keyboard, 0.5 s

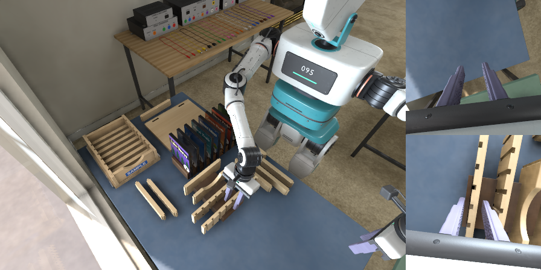R 105 863 382, -15 98 -14, -67 1 74, 36. L 430 685 179, -6 99 11, 87 0 50, 38. Base. Camera 1693, -1 77 64, 100 1 0

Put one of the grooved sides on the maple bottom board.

R> r3 x36
